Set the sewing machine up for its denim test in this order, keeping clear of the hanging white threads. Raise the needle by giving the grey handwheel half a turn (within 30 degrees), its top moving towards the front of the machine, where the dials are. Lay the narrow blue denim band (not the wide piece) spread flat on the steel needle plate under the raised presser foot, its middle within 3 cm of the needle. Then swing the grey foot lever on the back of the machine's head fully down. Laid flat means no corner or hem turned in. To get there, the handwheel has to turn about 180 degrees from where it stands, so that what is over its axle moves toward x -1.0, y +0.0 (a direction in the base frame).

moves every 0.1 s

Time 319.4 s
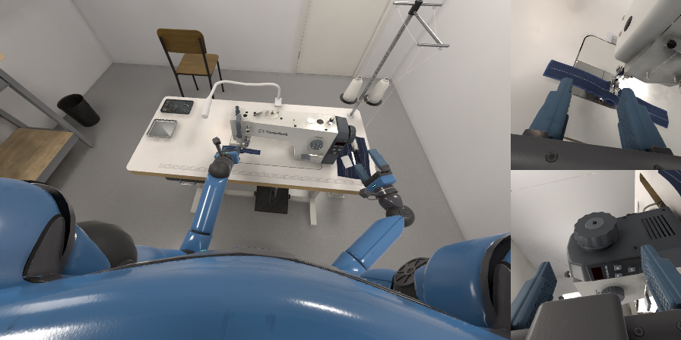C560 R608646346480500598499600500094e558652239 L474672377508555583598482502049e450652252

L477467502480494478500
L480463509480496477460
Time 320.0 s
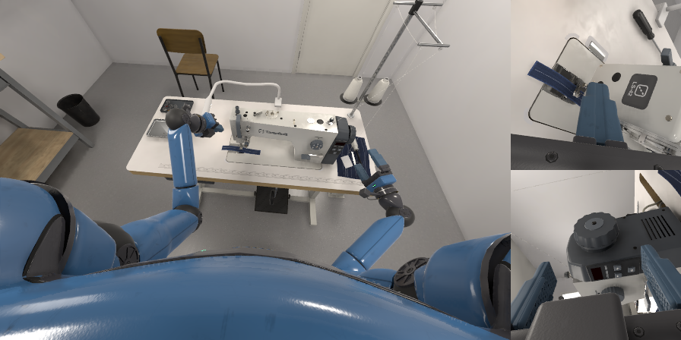C560 R608646346480500598499600500094e558652239 L464645388547572550575437521000e445644286

R500500500 L506459533487513476500
L512465532490515477500
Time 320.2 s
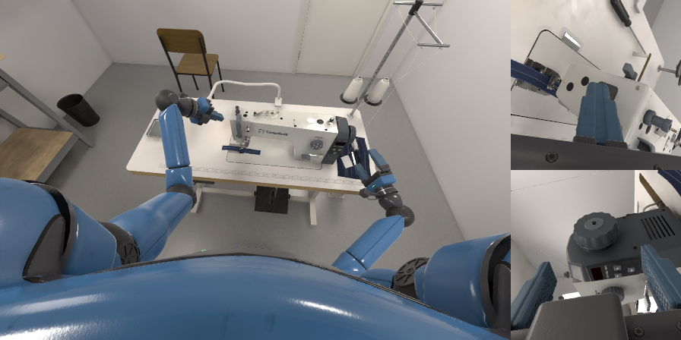C560 R608646346480500598499600500094e558652239 L466636395564567538565426520000e441636300

L518473532493514480500
L523482530496512485500
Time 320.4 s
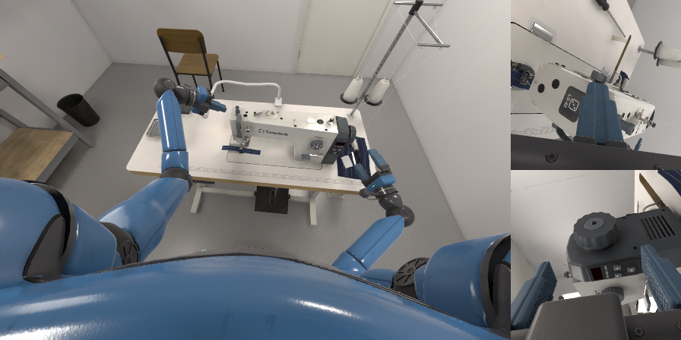C560 R608646346480500598500600500094e558652239 L471631402577558527556419517000e438627310

L524494522499507492500
L520504513
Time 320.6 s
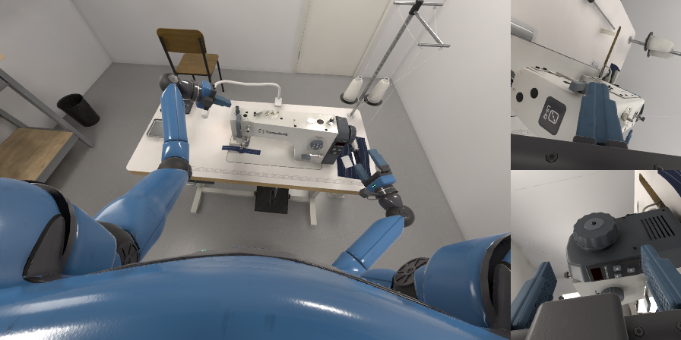C560 R608646346480500598499600500094e558652239 L476631406580555523553416516000e439621316

L512505505501500500500
hold
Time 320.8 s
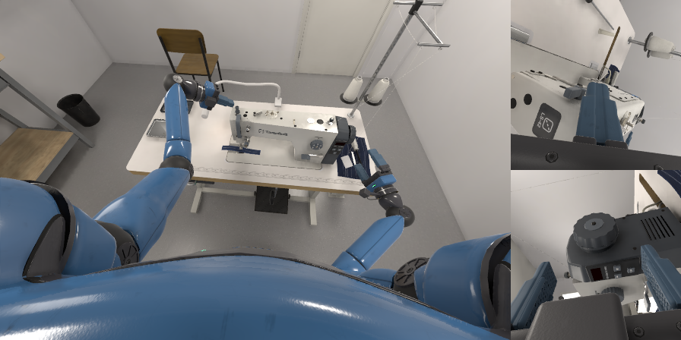C560 R608646346480500598499600500094e558652239 L477631407580555523553416515000e440621317

L500501500
hold
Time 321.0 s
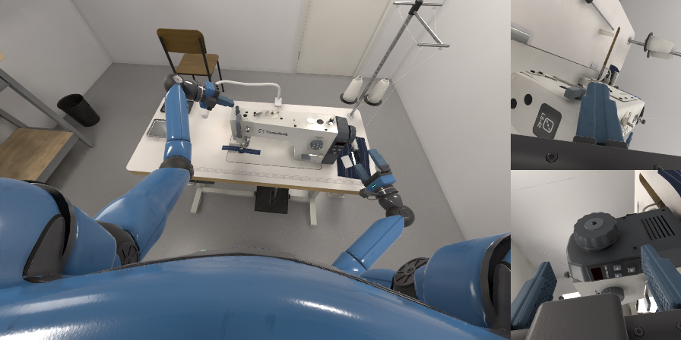C560 R608646346480500598499600500094e558652239 L477631407580555524553416515000e440621317

L500502500
L500507500
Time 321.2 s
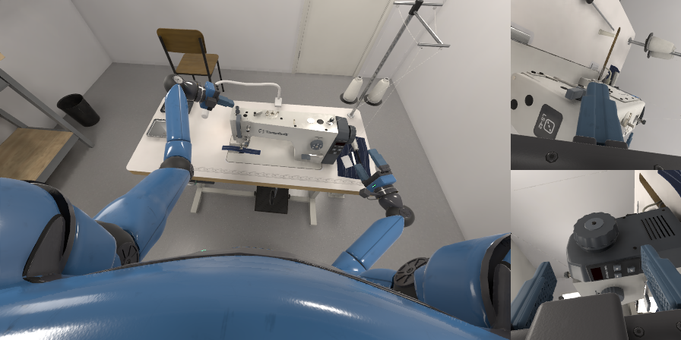C560 R608646346480500598499600500094e558652239 L477632407580555524553416515000e440621316

L500514500
L500520500
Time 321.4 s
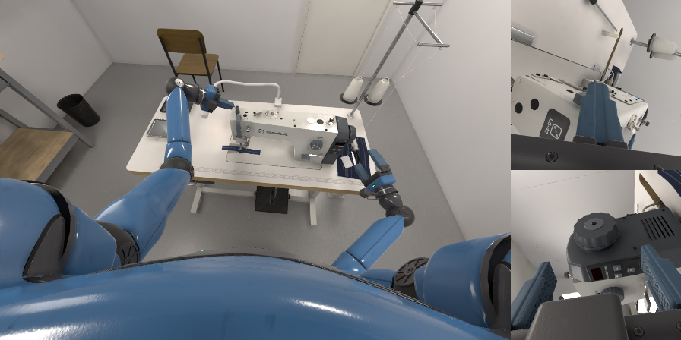C560 R608646346480500598499600500094e558652239 L477636407580555524553416515000e440621316

L499522500
L500523499
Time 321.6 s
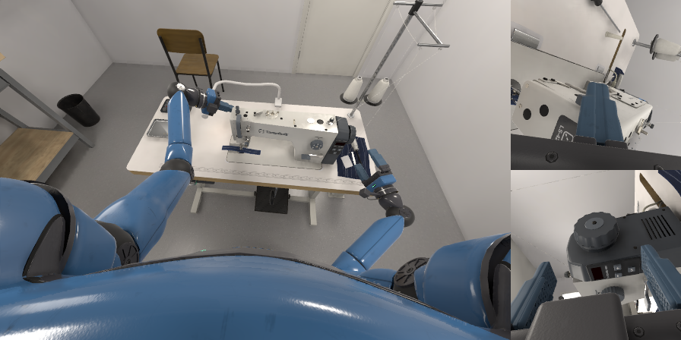C560 R608646346480500598500600500094e558652239 L477640407580554524552416515000e440622316

L501523499
L502521499
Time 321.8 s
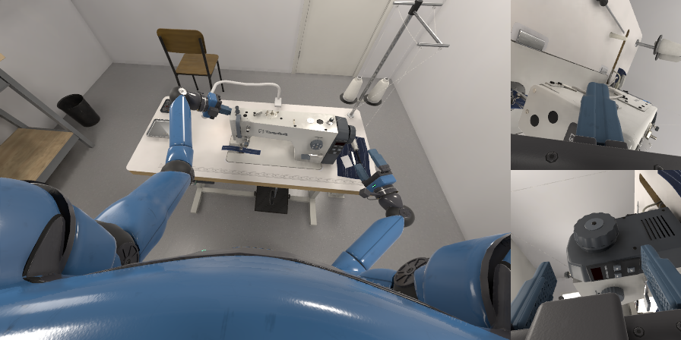C560 R608646346480500598499600500094e558652239 L477643407581554524552416515000e440623315

L503519500
L505515500
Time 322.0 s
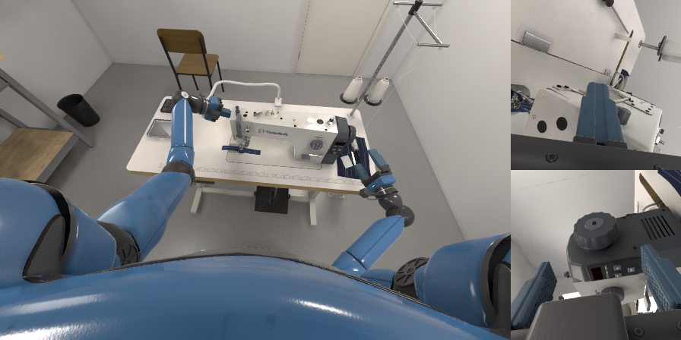C560 R608646346480500598499600500094e558652239 L478647407580554524552416515000e441624314

L506510499
L508509499
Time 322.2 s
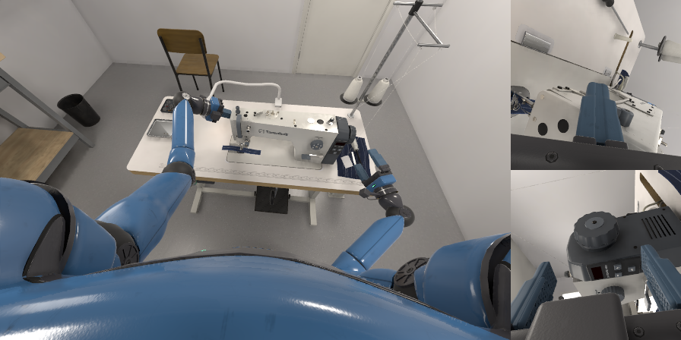C560 R608646347480500598500600500094e558652239 L479649407581554524552416515000e441624314

L509507499
hold
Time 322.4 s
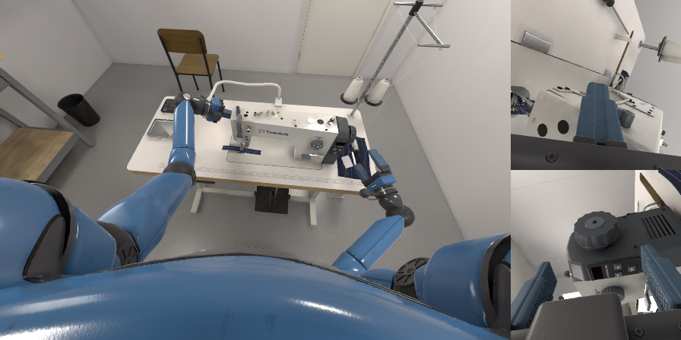C560 R608646346480500598500600500094e558652239 L480649407581554524552416515000e442624314

hold
hold
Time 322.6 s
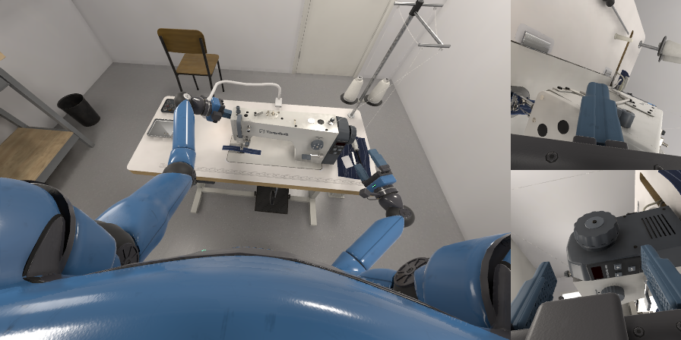C560 R608646346480500598500600500094e558652239 L480649407581554524552416515000e442624314

L498502499
L487498497
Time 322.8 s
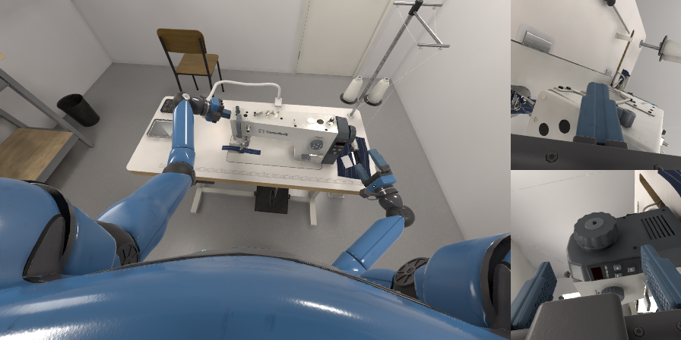C560 R608646346480500598499600500094e558652239 L478649407580554524552416515000e441624314

R500500501 L472489492500498501500
L461480486500496500540
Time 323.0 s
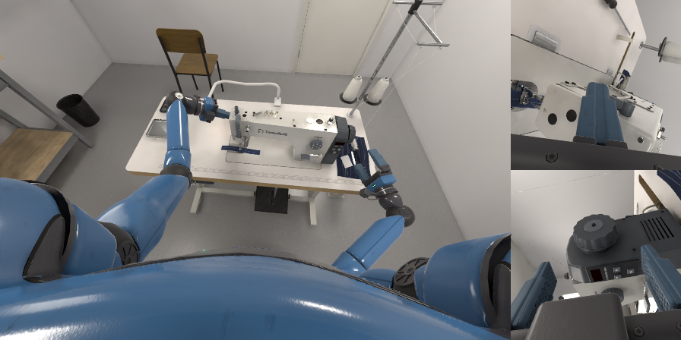C560 R608646346479500598499600500094e557652238 L471646404580555526553416516000e438625312

L458479477500493500540
L460479470500490500540
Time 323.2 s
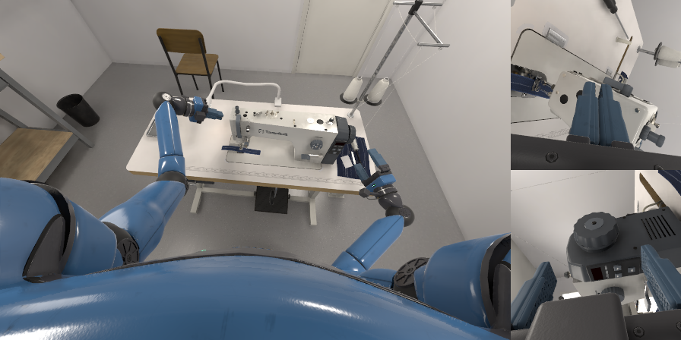C560 R608646347479500598500600500094e558652239 L462641399578555531551416519012e436629308

L469482465500488500540
R502500499 L479486463500488499540
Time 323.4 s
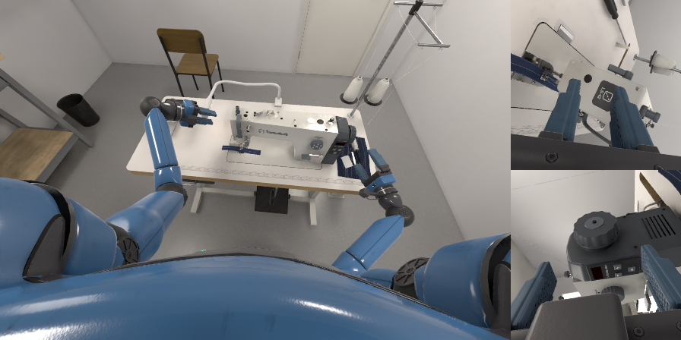C560 R608646346479500598500600500094e558652239 L456638391574555538549416524041e434634300

L487491467500490499540
R501500500 L492495475499493500540
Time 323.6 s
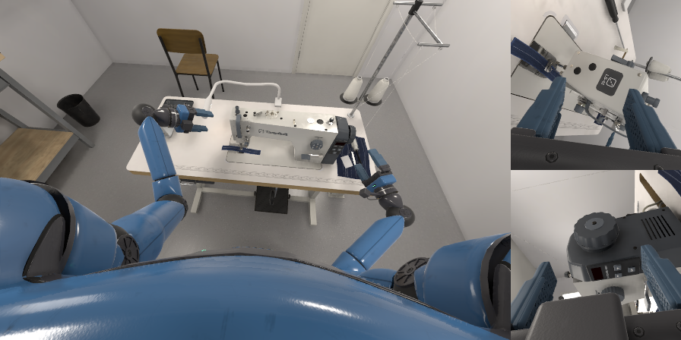C560 R608646346480500598499600500094e558652239 L453636386572555543548416527062e434639293

L496498487499496500532
L499500496
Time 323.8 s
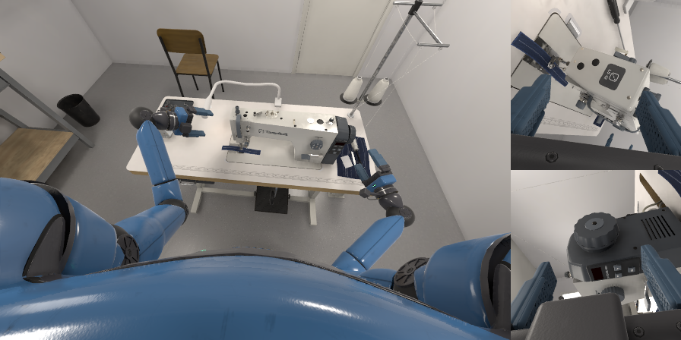C560 R608646346480500598499600500094e558652239 L452636382570555545547416529094e434641290

hold
hold
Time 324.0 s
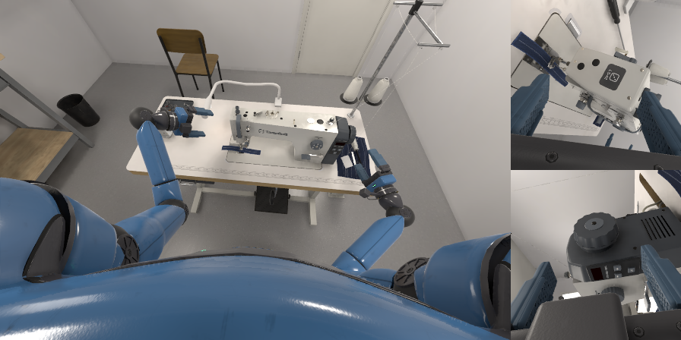C560 R608646346480500598499600500094e558652239 L452636382570555545547416529094e434641289

hold
L500499500
hold
L499499501
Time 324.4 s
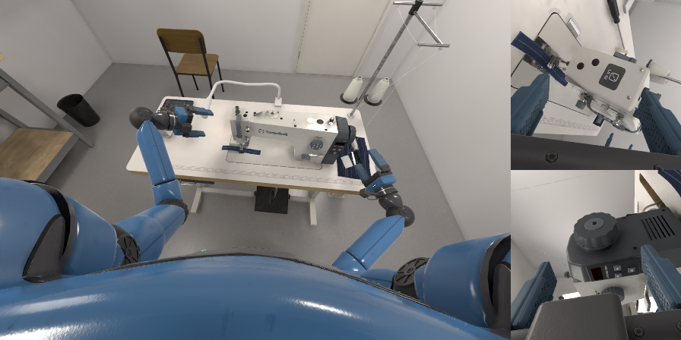C560 R608646346480500598499600500094e558652239 L452636382571555545547416529094e434641289

hold
L500500500
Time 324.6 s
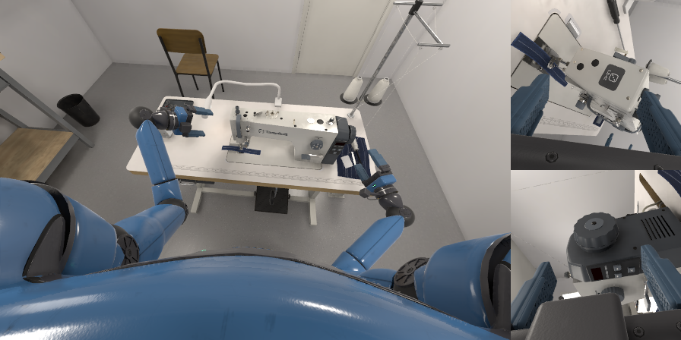C560 R608646346480500598499600500094e558652239 L452636383571555545547416529094e434641290

hold
hold
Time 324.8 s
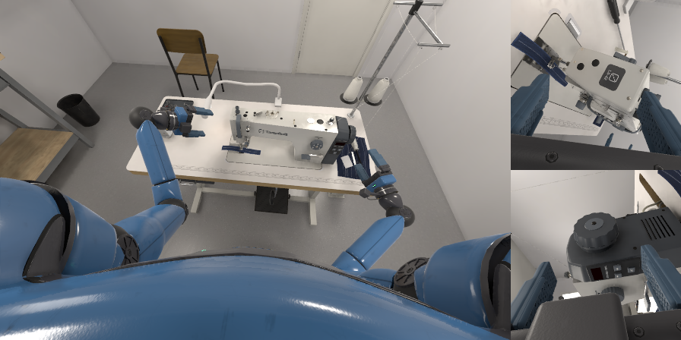C560 R608646346480500598499600500094e558652239 L452636383571555545547416529094e434641289

hold
hold
